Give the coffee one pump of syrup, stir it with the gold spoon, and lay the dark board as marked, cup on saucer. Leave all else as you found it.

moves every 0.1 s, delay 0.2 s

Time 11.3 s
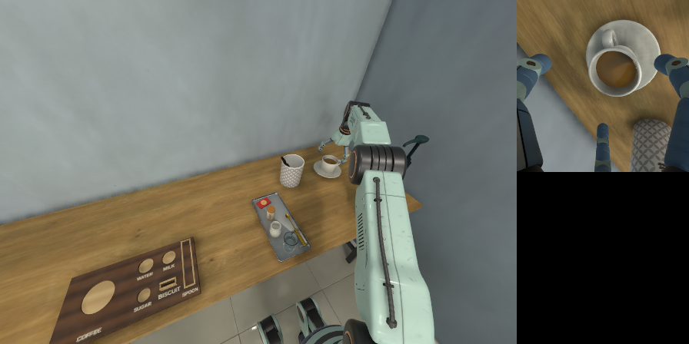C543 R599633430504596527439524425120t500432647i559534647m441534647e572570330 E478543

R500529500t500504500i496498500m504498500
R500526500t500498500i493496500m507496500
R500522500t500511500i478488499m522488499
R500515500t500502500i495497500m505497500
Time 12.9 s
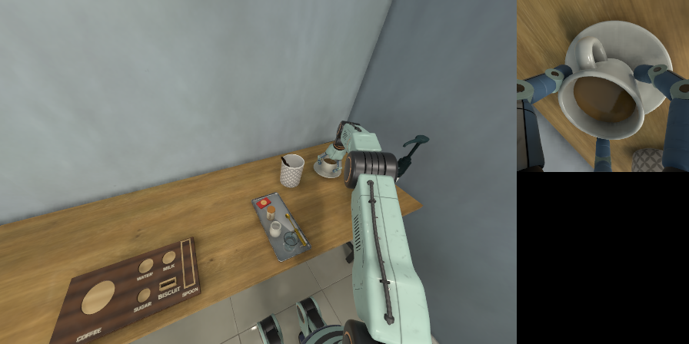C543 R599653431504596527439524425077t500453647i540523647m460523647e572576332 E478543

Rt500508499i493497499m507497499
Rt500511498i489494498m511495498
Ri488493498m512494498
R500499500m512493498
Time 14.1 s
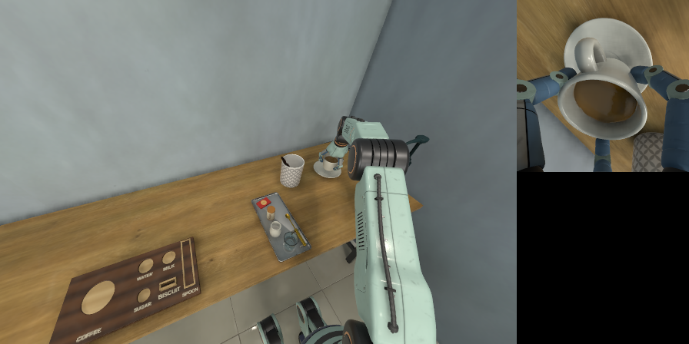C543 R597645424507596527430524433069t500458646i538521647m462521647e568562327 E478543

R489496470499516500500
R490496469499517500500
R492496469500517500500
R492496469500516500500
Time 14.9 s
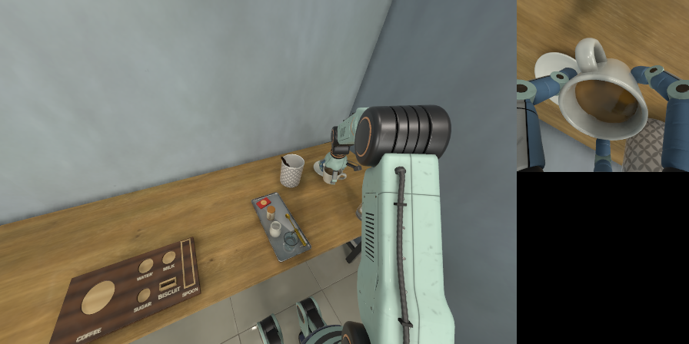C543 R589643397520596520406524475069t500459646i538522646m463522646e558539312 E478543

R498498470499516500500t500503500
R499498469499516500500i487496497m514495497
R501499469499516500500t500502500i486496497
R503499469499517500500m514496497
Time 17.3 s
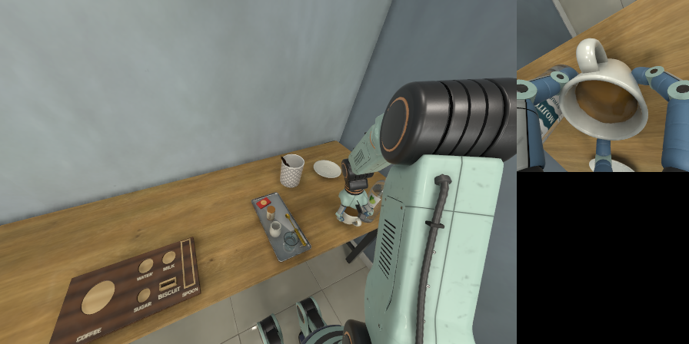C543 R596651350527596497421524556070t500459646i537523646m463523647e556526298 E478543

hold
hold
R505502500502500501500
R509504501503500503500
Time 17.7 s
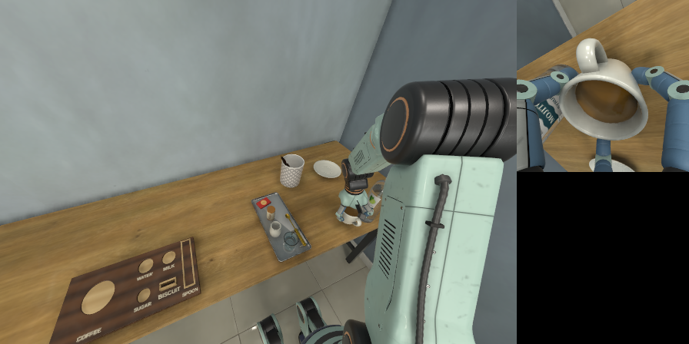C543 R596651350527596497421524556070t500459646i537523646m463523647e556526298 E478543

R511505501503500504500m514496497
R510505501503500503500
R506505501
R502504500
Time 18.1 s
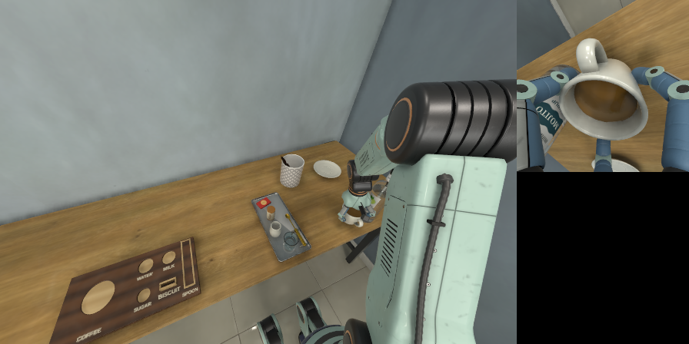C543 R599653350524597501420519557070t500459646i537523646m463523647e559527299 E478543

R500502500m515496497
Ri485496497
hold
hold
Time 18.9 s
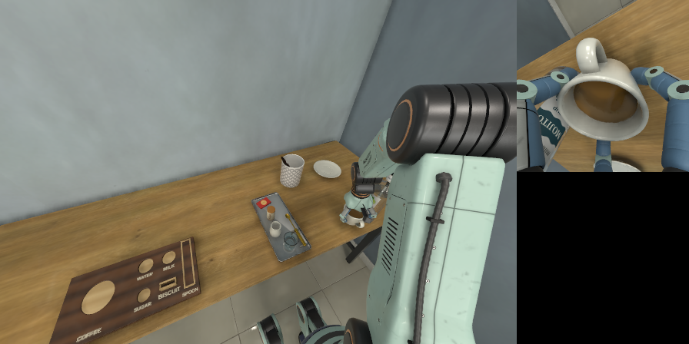C543 R600655350523597502420517557069t500459646i537522646m464522646e560528300 E478543

R500491500t500495500i504503500m496502500
R500483500t500484500i512507500m488507500
R500472500t500482500i518510500m484509500
R500466500t500487500i512506500m488506500
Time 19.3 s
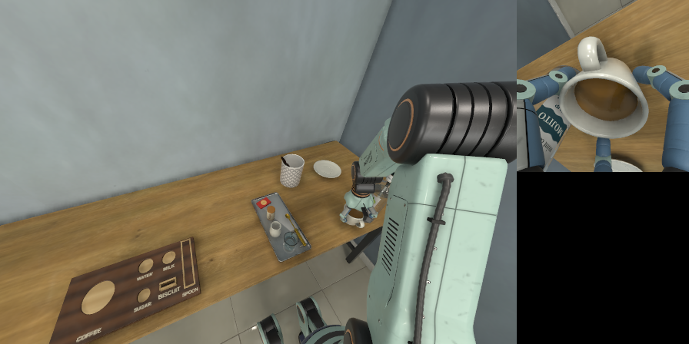C543 R600653350523597502420517557075t500456646i540524646m461524646e560527299 E478543

R500469500i504502500m495502500
R500478500i499499500
R500489500
hold
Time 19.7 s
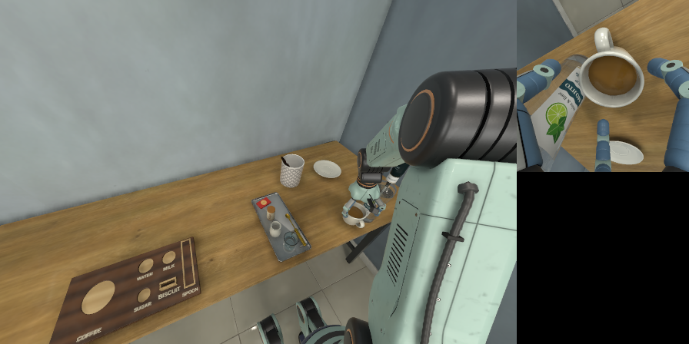C543 R600641350523597502420517557107t500439647i554532647m447531647e557522291 E478543

R500500500
hold
R500498501500501501500t500505500i496497500m504497500
R497490504501506501500
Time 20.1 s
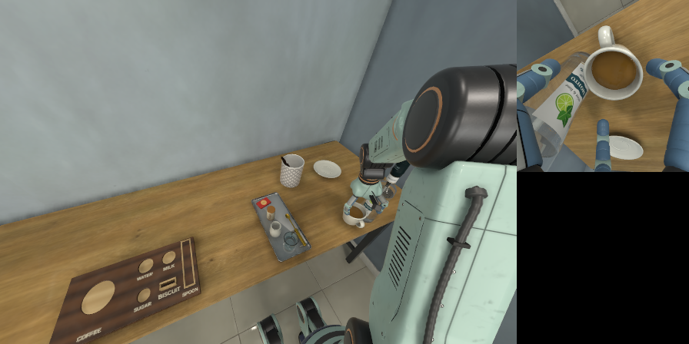C543 R600638350523597502420517557106t500439647i553531647m447531647e557521290 E478543

R493480507503513501500i496497500m504497500
R487465512504521501500t500502500i496498500m504498500
R483452517506529501500i496498500m504498500
R483445519507534502500t500502500i496498500m504498500
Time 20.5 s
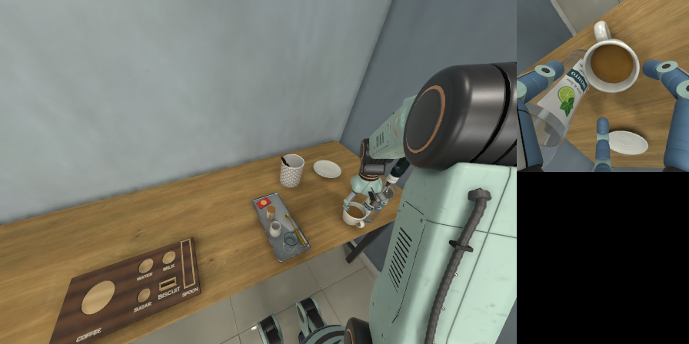C543 R599633352522598502426515565098t500444647i550528647m451528647e556520288 E478543

R484440519509537503500t500503500i496498500m504498500
R487439517510537504500t500503500i496498500m504497500
R491438515511537505500t500503500i496498500m504497500
R498438512513538506500t500504500i496497500m504498500
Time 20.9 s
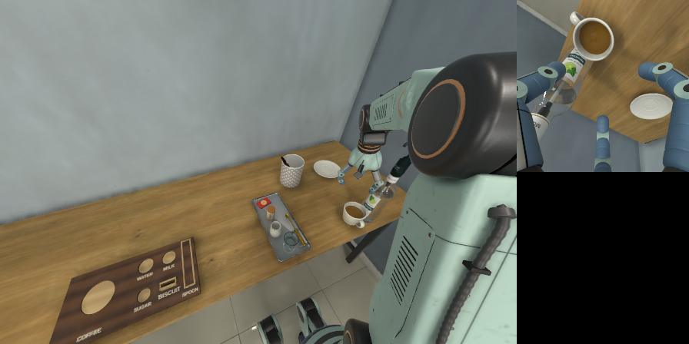C543 R592610360520598502466505594090t500446647i545526647m455526647e552517282 E478543

R505440508515537507500t500505500i496497500m505498500
R513440504516536507500t500505500i496497500m504498500
R519441500515535506500t500505500i496498500m504497500
R527446496515536507500t500505500i495498500m504497500
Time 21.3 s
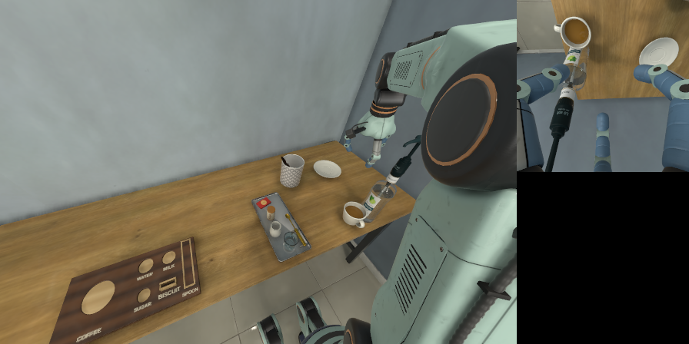C543 R590583365516598512522485596079t500450647i541523647m460523647e551515277 E478543

R532457492515535507500t500505500i495498500m504498500
R536468488515536508500t500505500i496498500m505498500
R535479485514535510500t500505500i496497500m505498500
R535485484514533511500t500505500i496497500m504497500
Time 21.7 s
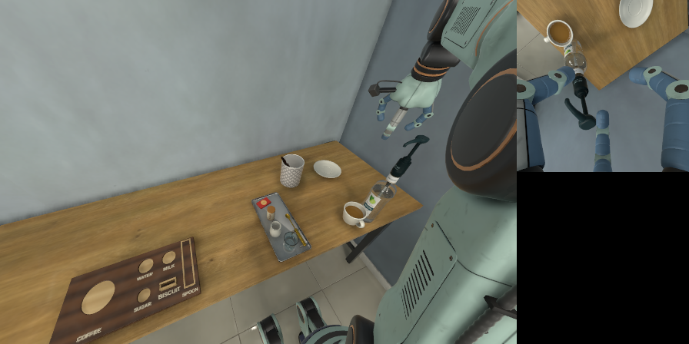C543 R601559364516595526570471565068t500457647i536521647m464520647e551513272 E478543

R531491486512529510500t500505500i496497500m504497500
R521501490508520507500t500505500i495498500m504497500
R511509495504511504500t500505500i495498500m505498500
R504508498t500505500i495498500m505498500
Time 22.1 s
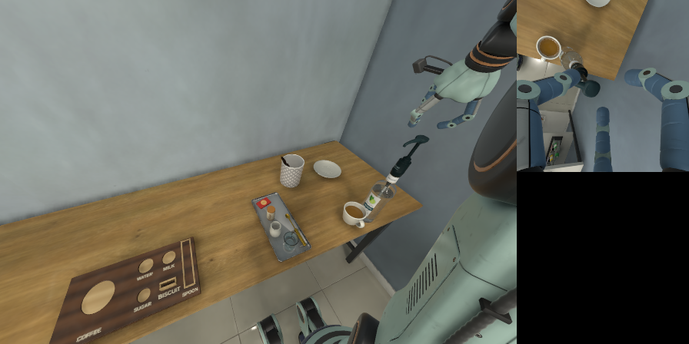C543 R616552358516591537595476518056t500463647i531518647m469517647e552512269 E478543

R501504500500501500500t500505500i496497500m505498500
R500501500t500505500i496497500m504497500
Rt500505500i496497500m504497500
Rt500505500i496497500m504497500
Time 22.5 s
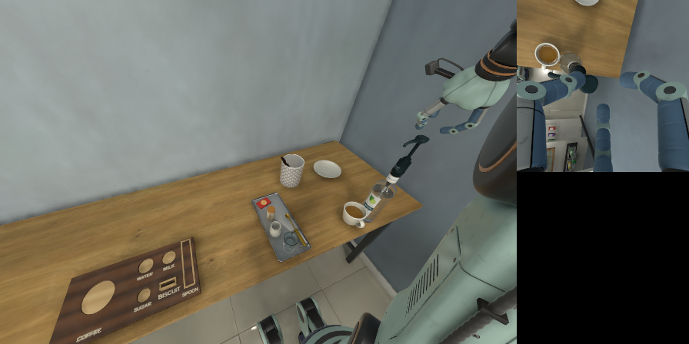C543 R619555356517591539598479507044t500469647i526515647m475515647e552512268 E478543

Rt500505500i495498500m504497500
Rt500505500i495498500m505497500
Rt500505500i495498500m505498500
Rt500505500i496497500m505498500
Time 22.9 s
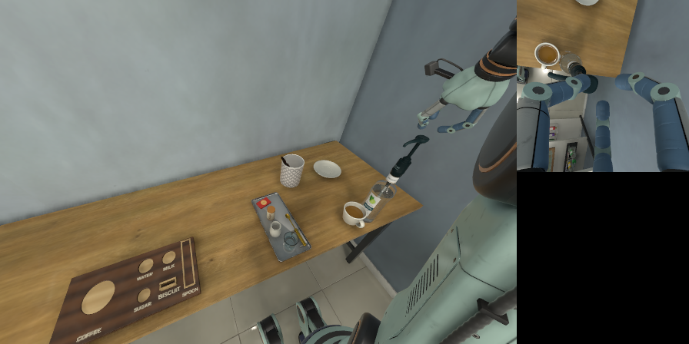C543 R619555356517591539598479507032t500476647i521512647m480512647e551512268 E478543

Rt500505500i496497500m505497500
Rt500505500i495497500m505497500
Rt500505500i495497500m505497500
Rt500505500i495497500m505497500
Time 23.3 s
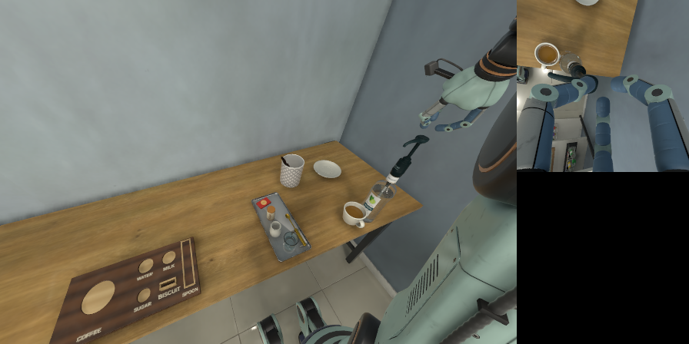C543 R619555356517591539597479507020t500482647i516509647m485509647e551512268 E478543

Rt500505500i495497500m505497500
Rt500505500i495497500m505497500
Rt500505500i495497500m505497500
Rt500505500i495497499m504497499
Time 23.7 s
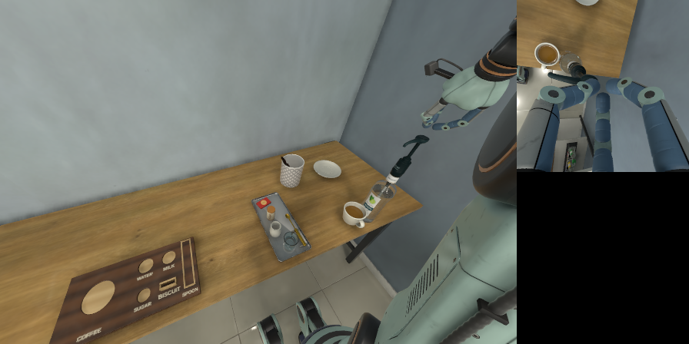C543 R619555356517591539597479507007t500488647i510506647m491505647e551512268 E478543

R499505499i497498499m502499499
R497512497t500504498i493496496m507496496
R497516497t500505497
R498517498
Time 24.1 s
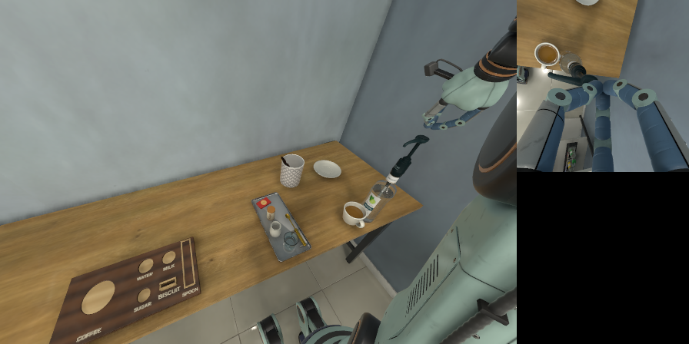C543 R618556356517591539597479507000t500492648i507504648m493504648e551512268 E478543

R499516499t500504498
R500515499
R500518500t500515491i479488485m521487485
R500519500t500525483i467481471m532480471
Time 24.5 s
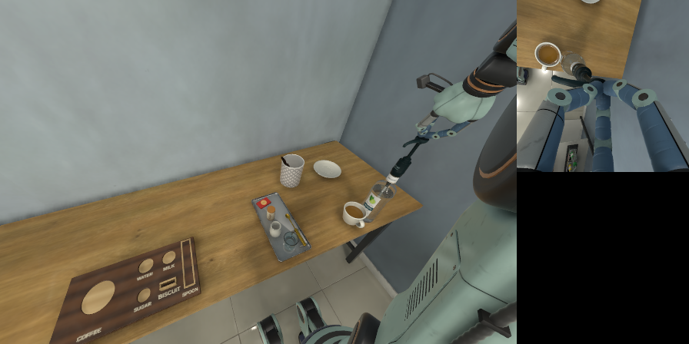C543 R617562355517590539597479507000t500493646i507504647m494504647e550512266 E478543

R501520500t500529478i463479462m536477462
R501520500t500528479i463479463m535478463
R501520501
R501520501
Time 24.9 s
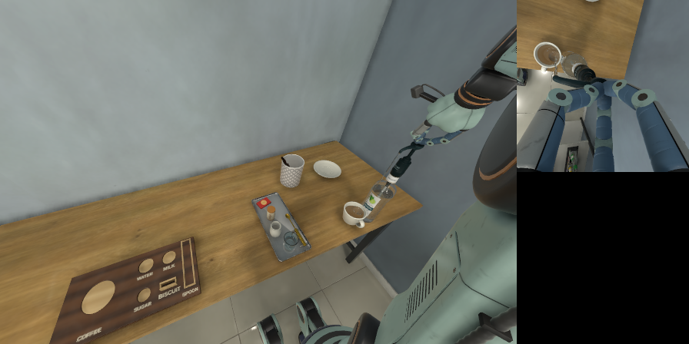C543 R617568355517590539597478507000t500495645i506503647m496504646e549512266 E478543

R501517501
hold
hold
hold
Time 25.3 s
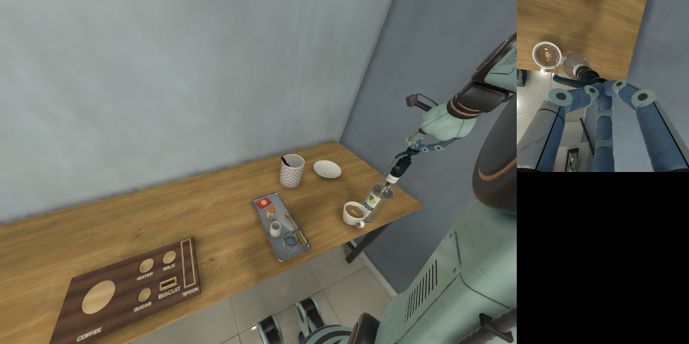C543 R617573355517590540597478507000t500496645i506503647m497505646e549512266 E478543

R501503501
R501495501
R501487501
R501483501
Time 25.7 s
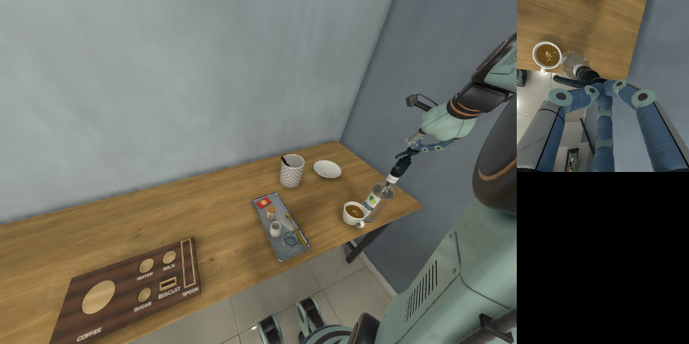C543 R617572355517590539597478507000t500496645i506503647m497505646e549512266 E478543

R501480501
R500479501
R500481501
R500485500
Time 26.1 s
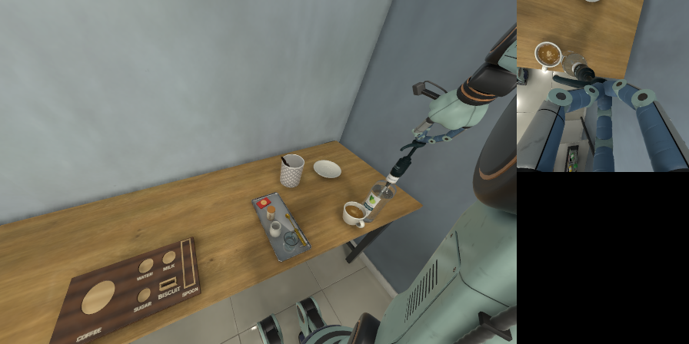C543 R617564355517591539597479507000t500496645i506503647m497505646e549512266 E478543

R501491500
R500497500
hold
hold
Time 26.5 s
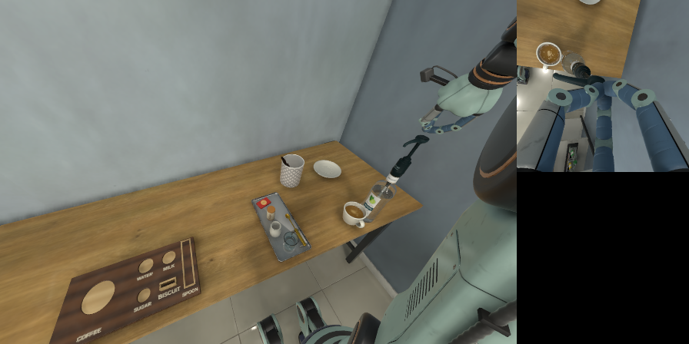C543 R617558355517591539597479507000t500495645i506503647m496504646e550512267 E478543

hold
Rt500525481i465480466m534479466
Rt500520486i471483474m528482475
Rt500514491i478487483m521487483
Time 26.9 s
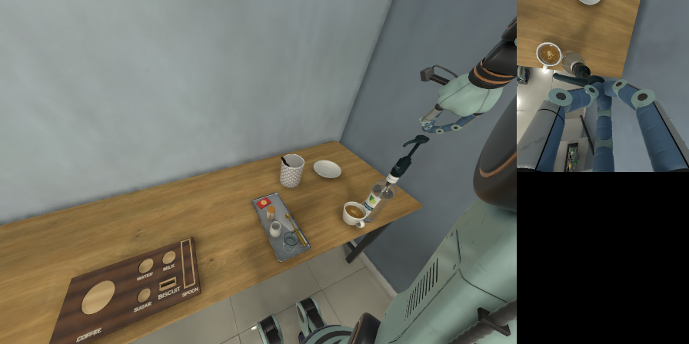C543 R617558355517591539597479507000t500495645i506503647m496504646e550512267 E478543

Rt500508495i486491490m514491490
Rt500501498i494496495m506497496
Rt500500499i497497497m503498498
R499498500500498500500t500500499i498498498m503499498
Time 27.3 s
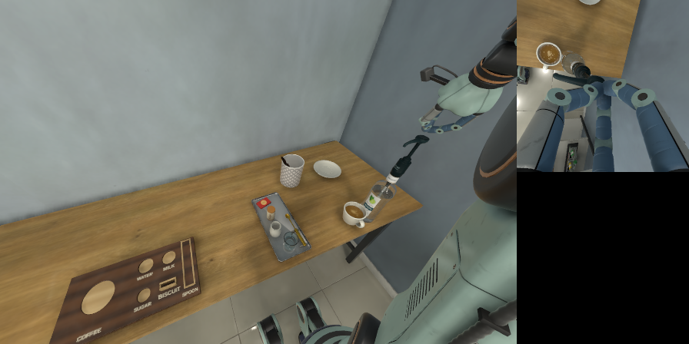C543 R617558355517591539597479507000t500494645i507503647m496504647e550512267 E478543

R496495501499494498500t500495500i503501499m497502499
R490494503498487497500t500487500i511506500m488507500
R481498506497477495500t500484501i514508501m484510501
R475503508497468492500i512507501m487508501
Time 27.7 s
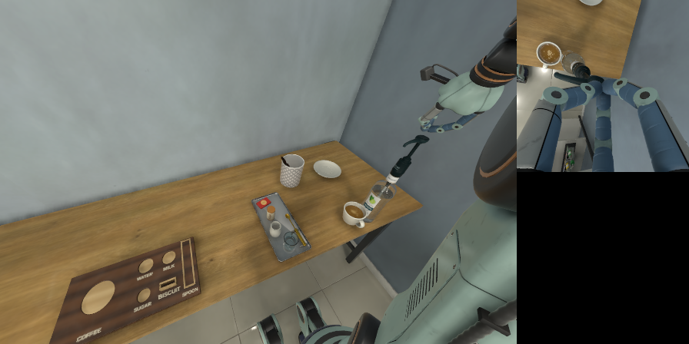C543 R616557355516591539597478511001t500491645i509503646m494504646e550512266 E478543

R471506509497463490500t500495500i506504500
R470508508498462490500m498501500
R469512506498460491500t500501500i500501500
R468517503497460491500i499501500m500499500
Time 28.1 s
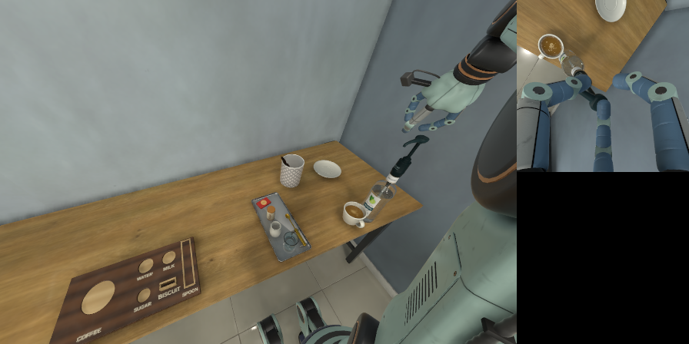C543 R606557359509591540580469552032t500475646i521510647m480513647e548511265 E478543

R469522500497461491500
R468529497498460491500
R467538493497460492500t500501500i499500500
R467544489496461493500m501499500
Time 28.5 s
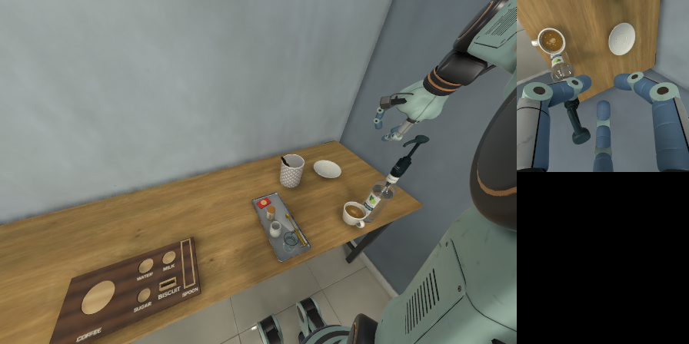C543 R592565360498592539532464588032t500476646i521511647m479513647e546511263 E478543

R467549486496461493500i499500500
R467553484497460493500
R468554483497462493500
R469556481497463493500
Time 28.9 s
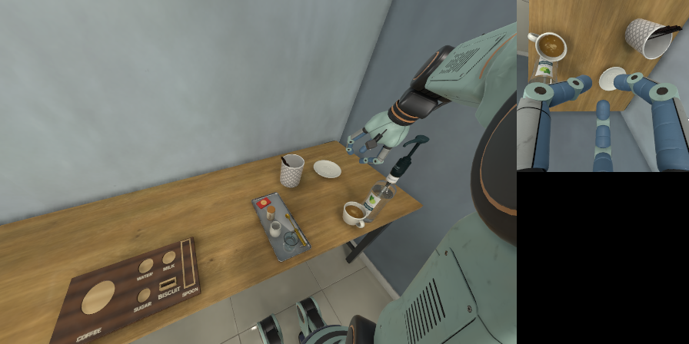C543 R577584355488595530472468591030t500477646i520511647m480512647e545511261 E478543

R470555480497464494500
R470556479497464493500
R471556479498463493500
R471557478498462493500
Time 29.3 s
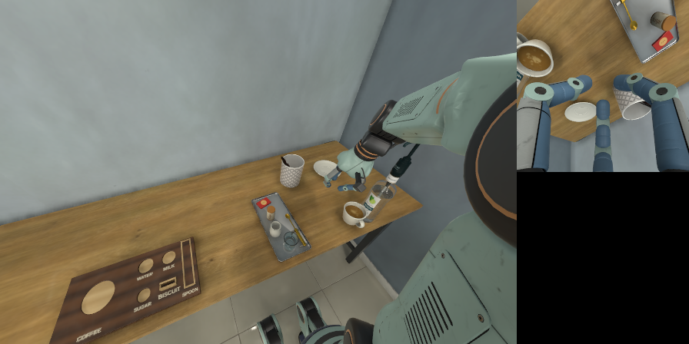C543 R563608347484597517425477562030t500477646i520511646m480512647e545511263 E478543

R472555478498462494500
R472553478498462494500
R473551478497462495500
R477546481497467496500
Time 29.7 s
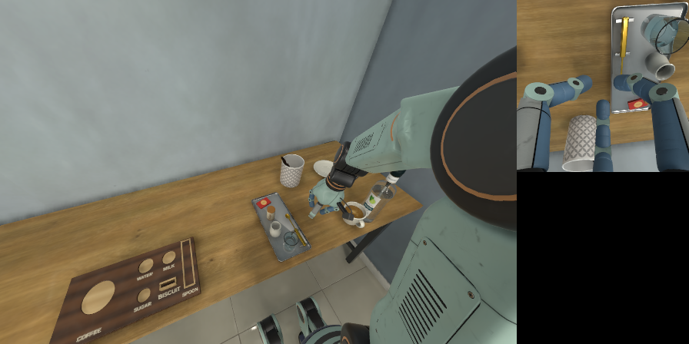C543 R551633337488599506401487511030t500477646i520511646m480512647e546513270 E478543

R486535488498479498500
R493524494499490499500
R498511498
hold
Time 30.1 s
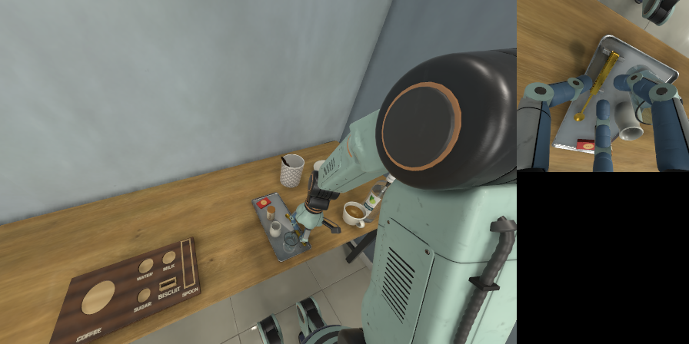C543 R542653329493600498406493466030t500477646i520511646m480512647e544518283 E478543

hold
R499506501
R499511501
R499511501
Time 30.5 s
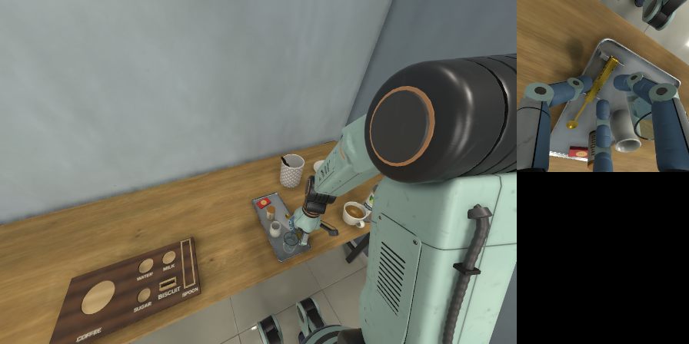C543 R541655329494600497407493463030t500477646i520511646m480512647e544519285 E478543

R500507500
hold
R500501500
Rt500500501
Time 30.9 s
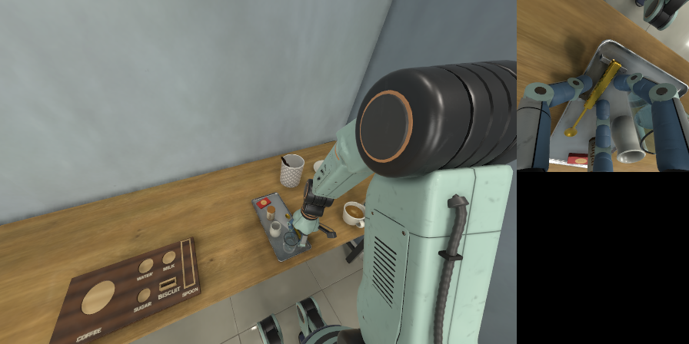C543 R541660329493600497407493463030t500477646i520511646m480512647e543521289 E478543

hold
Rt500503501i496498500m505497500
Rt500504500
R500501500t500505500i496498500m505497500
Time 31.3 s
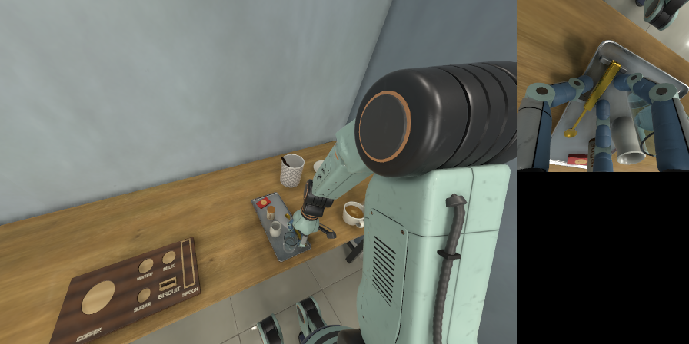C543 R541660329493600497407493464029t500478646i520511646m480512647e543521290 E478543

R500501500t500505500i496498500m505497500
Rt500505500i496498500m505497500
Rt500499500i496497500m500499500
Rt500499499i495497500
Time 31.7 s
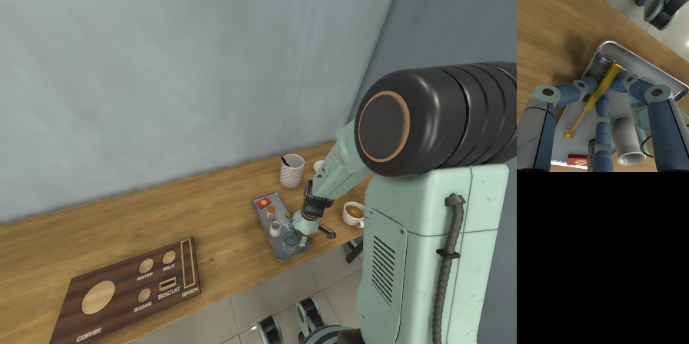C543 R541660329493600497407493464019t500483647i516509647m485509647e543521290 E478543

Ri495496499
Ri495496499
Rt500502500i498498499m503498499
Rt500507497i494496496m508495496
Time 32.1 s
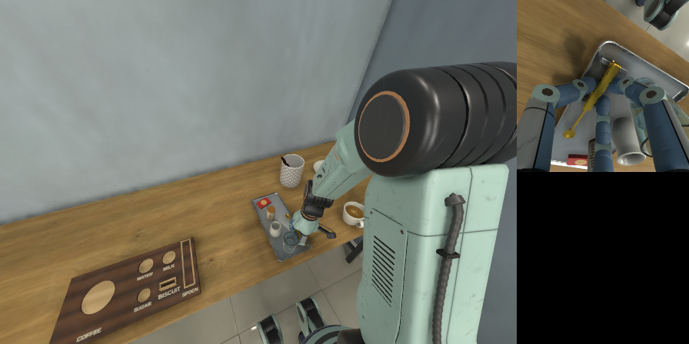C543 R541660329493600497407493464016t500482647i512508647m486508647e543521290 E478543

Rt500511495i490493493m512493493
Rt500512494i488492492m512492493
Rt500512494i491491494m508493495
Ri494491495m505493496
